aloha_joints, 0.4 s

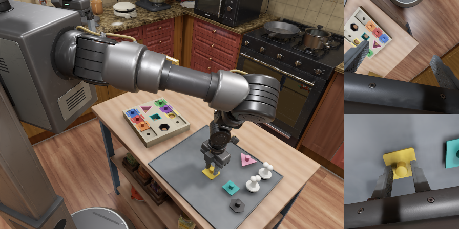R joints 62 78 -113 102 -41 -15 -43, 290 -544 36, 0 0 -100, -47 -88 0, 32. L joints 136 5 -92 125 -61 37 -141, 314 15 490, 0 0 -100, 0 100 0, 110. Torso joints 913. Base. Camera -353 -615 832, 72 28 -64, 38 -92 2
[2.374, 0.084, -1.612, 2.182, -1.065, 0.651, -2.457, 1.00, 1.075, 1.361, -1.970, 1.777, -0.709, -0.255, -0.756, 0.29, 0.913, 0.000, 0.000, 0.000]

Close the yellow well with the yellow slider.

[2.374, 0.084, -1.611, 2.182, -1.065, 0.651, -2.457, 1.00, 1.075, 1.362, -1.970, 1.778, -0.709, -0.255, -0.757, 0.00, 0.913, 0.000, 0.000, 0.000]
